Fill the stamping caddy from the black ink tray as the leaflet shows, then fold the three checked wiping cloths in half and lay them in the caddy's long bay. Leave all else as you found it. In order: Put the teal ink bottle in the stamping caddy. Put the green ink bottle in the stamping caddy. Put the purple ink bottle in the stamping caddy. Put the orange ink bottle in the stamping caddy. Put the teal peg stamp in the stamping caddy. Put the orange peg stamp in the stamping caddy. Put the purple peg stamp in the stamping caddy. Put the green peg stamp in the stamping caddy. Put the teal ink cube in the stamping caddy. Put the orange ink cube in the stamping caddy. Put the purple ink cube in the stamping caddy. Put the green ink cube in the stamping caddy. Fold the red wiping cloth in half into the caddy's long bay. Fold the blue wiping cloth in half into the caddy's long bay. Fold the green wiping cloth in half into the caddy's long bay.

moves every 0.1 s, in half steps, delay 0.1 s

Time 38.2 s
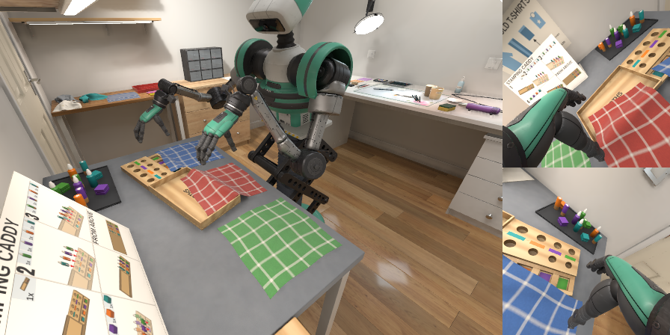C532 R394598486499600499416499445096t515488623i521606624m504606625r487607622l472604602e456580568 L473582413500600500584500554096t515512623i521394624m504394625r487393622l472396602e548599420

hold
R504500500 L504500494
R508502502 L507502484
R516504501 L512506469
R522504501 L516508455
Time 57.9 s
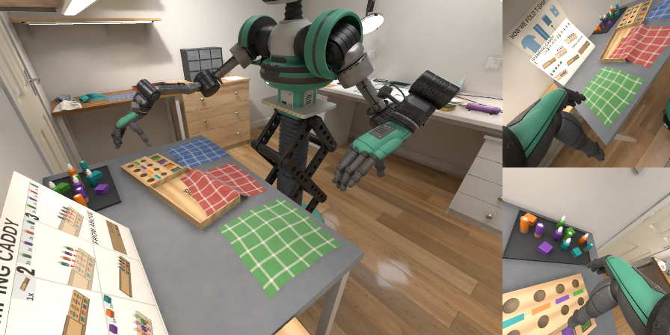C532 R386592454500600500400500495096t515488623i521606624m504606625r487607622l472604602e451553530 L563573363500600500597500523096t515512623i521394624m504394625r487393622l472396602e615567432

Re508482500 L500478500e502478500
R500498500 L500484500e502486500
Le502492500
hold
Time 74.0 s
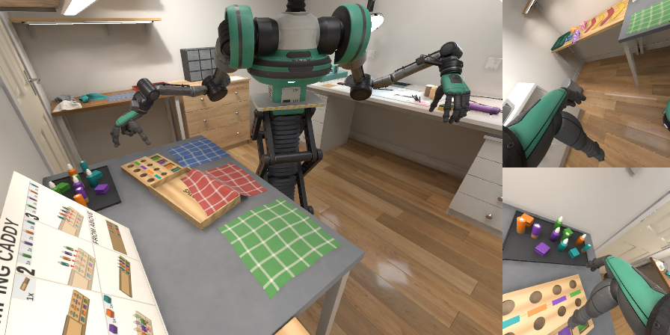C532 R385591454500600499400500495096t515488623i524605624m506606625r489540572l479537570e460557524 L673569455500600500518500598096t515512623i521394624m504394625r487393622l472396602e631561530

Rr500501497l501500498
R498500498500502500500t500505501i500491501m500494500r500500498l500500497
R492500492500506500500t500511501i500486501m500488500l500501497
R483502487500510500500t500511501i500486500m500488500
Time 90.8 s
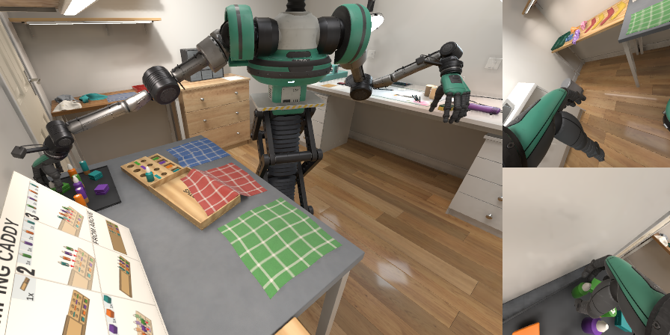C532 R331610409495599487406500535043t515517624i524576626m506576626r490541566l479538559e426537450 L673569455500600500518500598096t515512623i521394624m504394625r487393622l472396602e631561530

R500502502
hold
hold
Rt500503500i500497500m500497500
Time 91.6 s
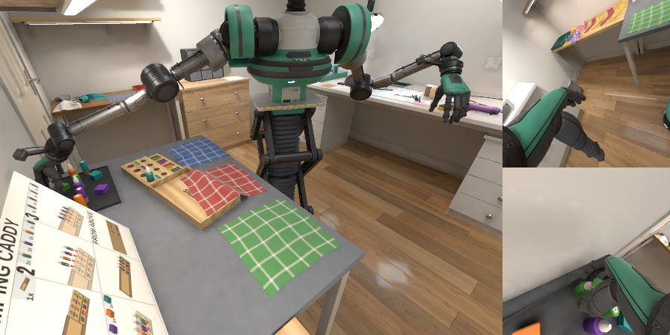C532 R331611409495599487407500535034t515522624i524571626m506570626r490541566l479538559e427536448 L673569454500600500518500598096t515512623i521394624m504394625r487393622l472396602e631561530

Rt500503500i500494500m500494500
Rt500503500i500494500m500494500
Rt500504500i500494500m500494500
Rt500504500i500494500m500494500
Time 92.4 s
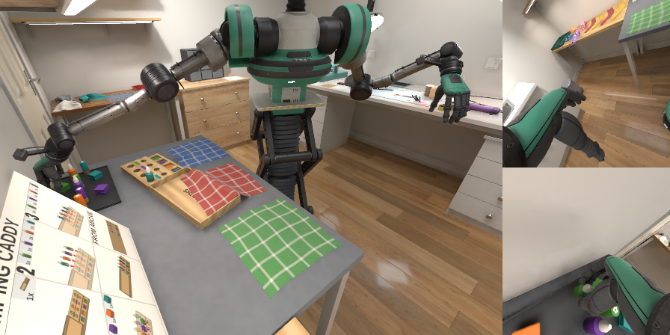C532 R331611409495599487407500535022t515523624i524558626m506562625r490541566l479538559e427536448 L673569455500600500518500598096t515512623i521394624m504394625r487393622l472396602e631561530

Rr500500497l501500497
Rt501513497i499495498m500493498
R500498500t501513497i499494498m500492497r500500497l501501497
R498488500r500500497l501500497
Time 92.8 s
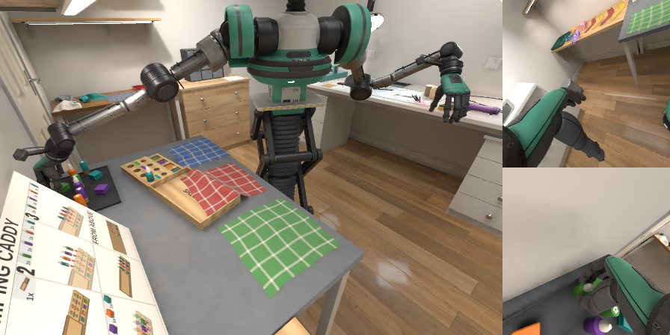C532 R331611409495599487407500535019t516526624i524559625m506561626r490541563l479539556e427536448 L673569455500600500518500598096t515512623i521394624m504394625r487393622l472396602e631561530

R498474500t501514497
R500458500r500500497l500500498
R500446500m499491496l500501498
R500436500t501515496i498493498r500501497
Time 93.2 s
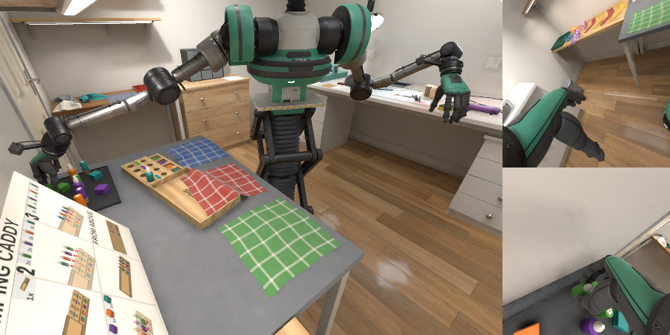C532 R331603409495599487406500535018t516527624i524559625m506561626r490541559l479539553e426540456 L673569455500600500518500598096t515512623i521394624m504394625r487393622l472396602e631561530

R502432502t501517495m499490495l500501499
R511436511t501518495i498492497r500501498l500501499
R523450525500496498500
R543472546500492498500m500490496r499501498l500501499
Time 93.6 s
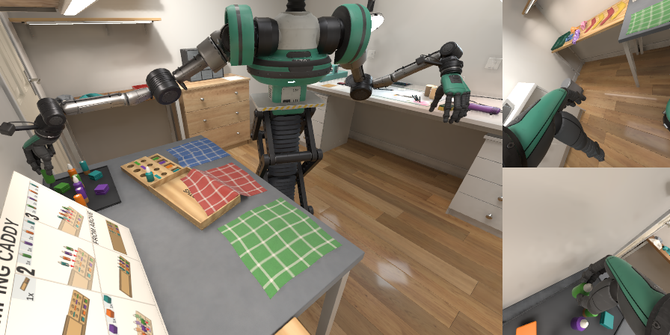C532 R333591411495599487406500534018t516527624i523559625m506560625r490542557l479541552e425543466 L673569454500600500518500598096t515512623i521394624m504394625r487393622l472396602e631561530

R558490567500490496500e524554603
R569498582500488496500
R573500586502486496500
R575500588502486496500
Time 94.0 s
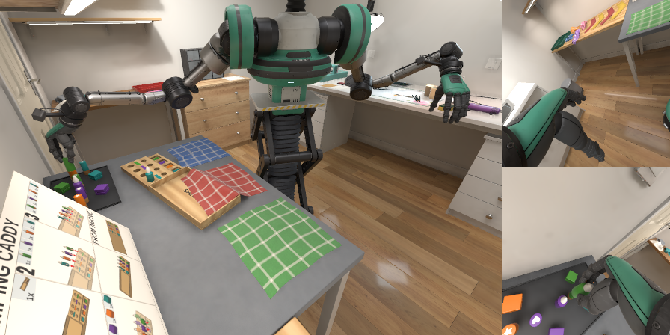C532 R347589426498599487403501526018t516527624i523559625m506561625r490542556l478541551e432555487 L673569455500600500518500598096t515512623i521394624m504394625r487393622l472396602e631561530

R577502588502486494500
R577502588502486494500e563524593
R577502584500486494500e567516590
R573502580500488496500
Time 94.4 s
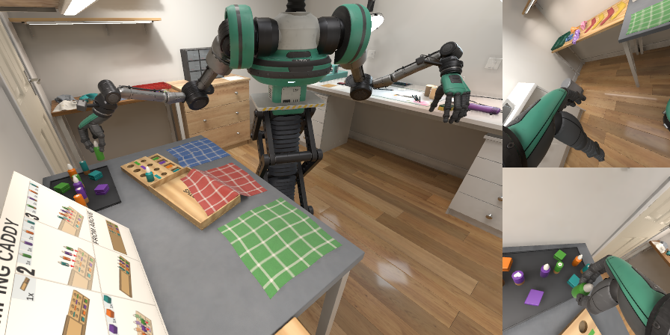C532 R363589444501599487401503517018t516527624i523559625m506561625r490542556l478541551e445560507 L673569454500600500518500598096t515512623i521394624m504394625r487393622l472396602e631561530

R566506572500488496500
R547526551502490496500
R528548530
R513562513
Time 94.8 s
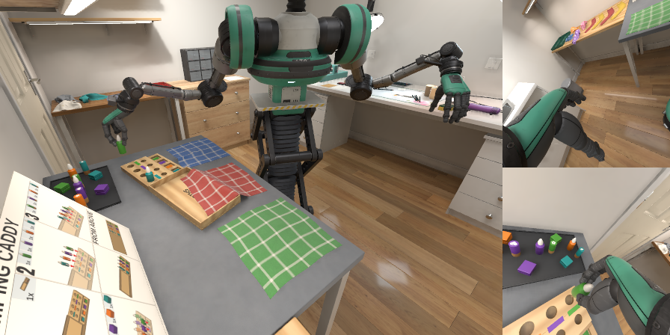C532 R373592455503599488401505510018t516527624i523559625m506561625r490542556l478541551e456561516 L674569455500600500518500598096t515512623i521394624m504394625r487393622l472396602e631561530

R504562504500500498500
R502550500
R502536500
R500524500
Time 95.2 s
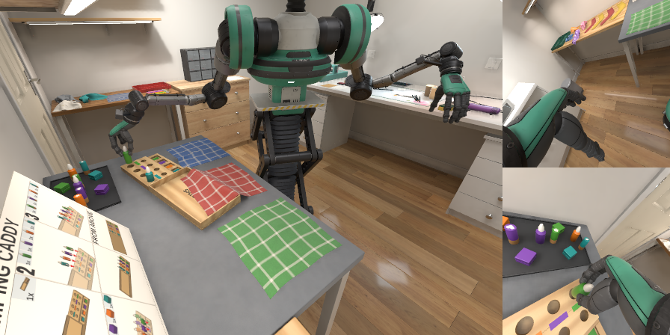C532 R374603456504599488401506510018t516527624i523559625m506561625r490542556l478541551e460564516 L673569454500600500518500598096t515512623i521394624m504394625r487393622l472396602e631561530

R500518500i499493498m499489495r500501500
R500510500
hold
R500500500
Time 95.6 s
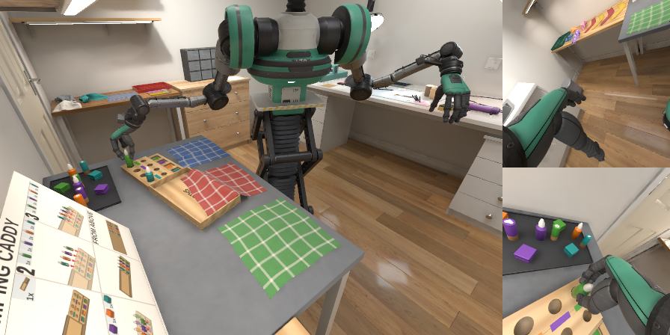C532 R374607456504599488401506510018t516527624i524559626m505560625r490543556l478541551e461564516 L673569455500600500518500598096t515512623i521394624m504394625r487393622l472396602e631561530

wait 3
R500500500502500502500
hold
R500500498
R500502498502500502500
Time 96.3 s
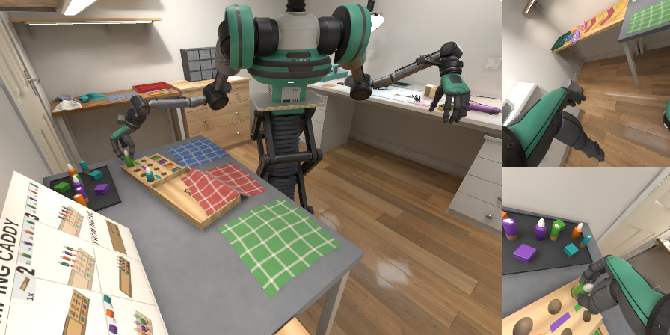C532 R374607456503599489401505510018t516527624i524559626m505560625r490543556l478541551e462564516 L673569455500600500518500598096t515512623i521394624m504394625r487393622l472396602e631561530

hold
Rt500517495
hold
hold
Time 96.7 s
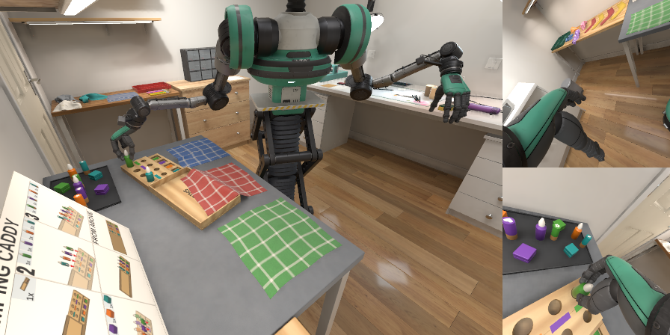C532 R374607456503599490401504510018t515527624i524559626m505560625r490543556l478541551e461565515 L673569455500600500518500598096t515512623i521394624m504394625r487393622l472396602e631561530

R500502500
hold
R500504502
R500504502
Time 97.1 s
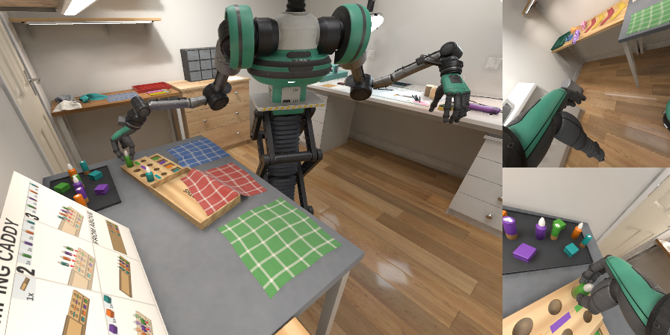C532 R374607456503599490401504510018t515527624i524559625m505560625r490543556l478541551e462565515 L673569455500600500518500598096t515512623i521394624m504394625r487393622l472396602e631561530

R500506500e498496504
R500506500
hold
hold
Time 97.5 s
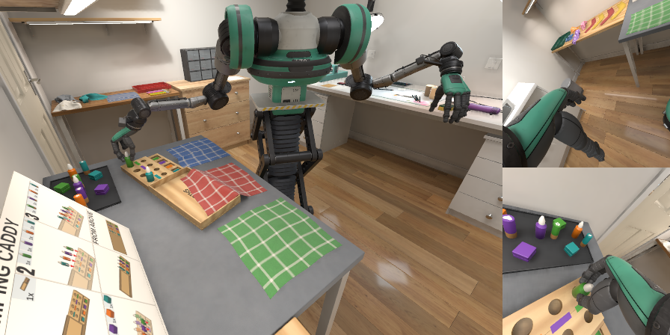C532 R374609456503599490401504510018t515527624i524559625m505560625r490543556l478541551e461564516 L673569455500600500518500598096t515512623i521394624m504394625r487393622l472396602e631561530

hold
R500502500
R500506500
R500510500
R500510500
R500508498
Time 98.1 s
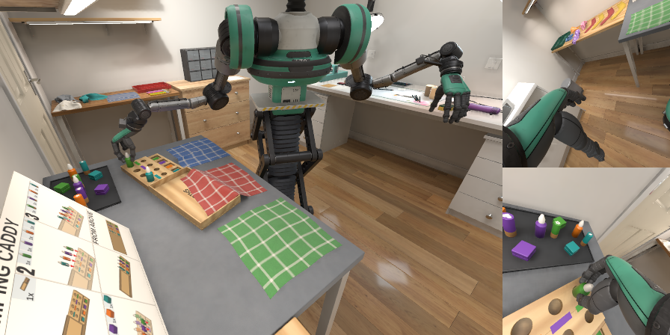C532 R374610456503599490401504510018t515527624i524559625m505560625r490543556l478541551e462564516 L673569455500600500518500598096t515512623i521394624m504394625r487393622l472396602e631561530

R500506500
R500504500
hold
hold
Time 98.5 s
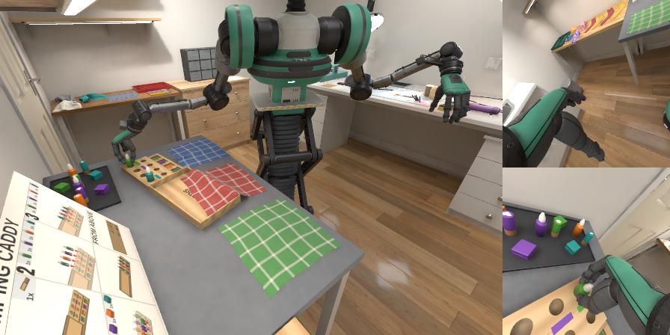C532 R374611456502599490401504510018t515527624i524559625m505560625r490543556l478541551e462565515 L673569455500600500518500598096t515512623i521394624m504394625r487393622l472396602e631561530

Rt500509498i499497499m500494498
Rt500499500i500499500m500499500
Ri500501500m500501500
Rt500499500i500502500m500502500
Rt500499500i500503500m500503500
Rt500498500i500503500m500503500
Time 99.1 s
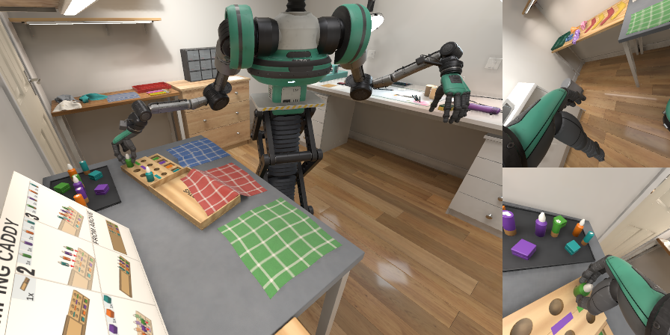C532 R374611456503599490401504510022t515525624i524561626m505562626r490543556l478541551e462565515 L673569455500600500518500598096t515512623i521394624m504394625r487393622l472396602e631561530

Rt500492500i500512500m500510500r500499502l500500502
Rt500490500i500514500m501513500r501497504l500499503
Rt500493500r500498506l501498506
Rt500499500r500499503l501498505
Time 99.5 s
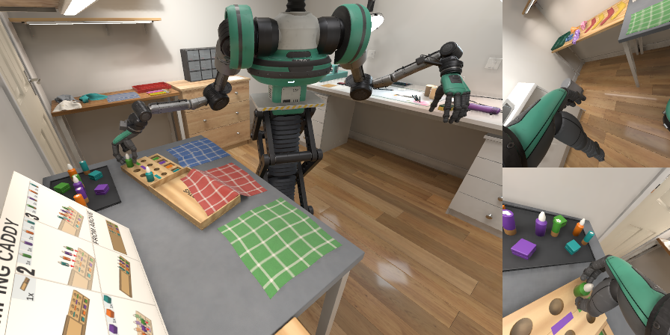C532 R374611456503599490401504510037t515518624i524571626m505571626r490542558l478541552e462565515 L673569455500600500518500598096t515512623i521394624m504394625r487393622l472396602e631561530

Rr500500502l500500503
Rr500500502l500500502
Rl500500502
Rr500500502
Rr500500502
Rr500500502l500500501
